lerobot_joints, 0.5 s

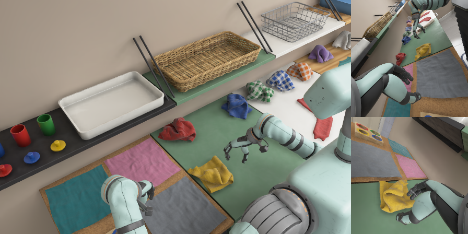R joints 25 16 -27 120 60 -106 49, 416 -42 111, -8 11 -99, 83 56 0, 47, tips 13 9 105, 18 69 105, 3 69 105. L joints 11 54 22 115 125 -116 5, 391 374 215, 0 0 -100, -57 82 0, 32, tips 13 -17 105, 18 -62 105, 3 -62 105. Torso joints 238. Base. Camera -130 598 1028, 64 -42 -65, -58 -81 -4
{"right_j1.pos": 25.4, "right_j2.pos": 16.1, "right_j3.pos": -26.6, "right_j4.pos": 120.4, "right_j5.pos": 59.9, "right_j6.pos": -106.4, "right_j7.pos": 48.6, "right_grip.pos": 58, "right_thumb_x.pos": 12.7, "right_thumb_y.pos": 9.5, "right_thumb_z.pos": 104.5, "right_index_x.pos": 17.8, "right_index_y.pos": 69.0, "right_index_z.pos": 105.2, "right_middle_x.pos": 3.2, "right_middle_y.pos": 68.6, "right_middle_z.pos": 105.5, "left_j1.pos": 10.5, "left_j2.pos": 53.9, "left_j3.pos": 22.2, "left_j4.pos": 114.7, "left_j5.pos": 124.8, "left_j6.pos": -116.2, "left_j7.pos": 4.6, "left_grip.pos": 40, "left_thumb_x.pos": 12.9, "left_thumb_y.pos": -17.1, "left_thumb_z.pos": 104.5, "left_index_x.pos": 17.8, "left_index_y.pos": -61.9, "left_index_z.pos": 105.3, "left_middle_x.pos": 3.4, "left_middle_y.pos": -61.8, "left_middle_z.pos": 105.2, "t1.pos": 237.9, "forward.pos": 0.0, "left.pos": 0.0, "turn_left.pos": 0.0}

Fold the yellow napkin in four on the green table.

{"right_j1.pos": 29.3, "right_j2.pos": 12.5, "right_j3.pos": -29.3, "right_j4.pos": 111.7, "right_j5.pos": 52.9, "right_j6.pos": -100.8, "right_j7.pos": 48.9, "right_grip.pos": 58, "right_thumb_x.pos": 12.8, "right_thumb_y.pos": 9.5, "right_thumb_z.pos": 104.5, "right_index_x.pos": 17.8, "right_index_y.pos": 69.0, "right_index_z.pos": 105.2, "right_middle_x.pos": 3.3, "right_middle_y.pos": 68.5, "right_middle_z.pos": 105.4, "left_j1.pos": 10.5, "left_j2.pos": 53.9, "left_j3.pos": 22.2, "left_j4.pos": 114.7, "left_j5.pos": 124.8, "left_j6.pos": -116.2, "left_j7.pos": 4.6, "left_grip.pos": 40, "left_thumb_x.pos": 13.1, "left_thumb_y.pos": -17.5, "left_thumb_z.pos": 104.5, "left_index_x.pos": 17.7, "left_index_y.pos": -61.9, "left_index_z.pos": 105.3, "left_middle_x.pos": 3.4, "left_middle_y.pos": -61.1, "left_middle_z.pos": 105.2, "t1.pos": 237.8, "forward.pos": 0.0, "left.pos": 0.3, "turn_left.pos": 0.0}
